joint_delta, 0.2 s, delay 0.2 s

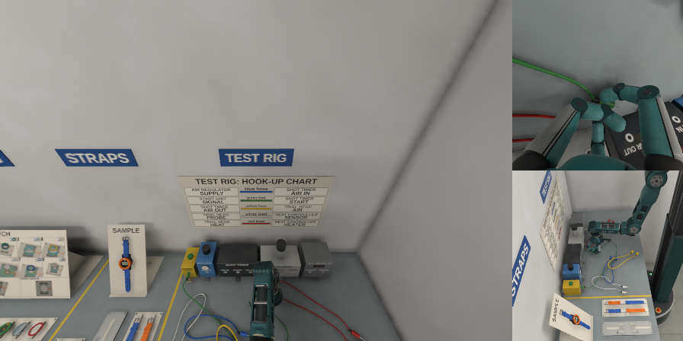R joints 5 9 85 -18 -103 -64, 435 -20 797, 19 28 -94, 52 78 34, 20, tips 0 29 106, 11 6 134, -12 7 135. Torso joints 753. Base. Head 0 33. Camera 119 0 1668, 84 0 -55, 0 -100 0

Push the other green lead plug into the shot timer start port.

R514490532519496485485t500500499i484491485m512493491
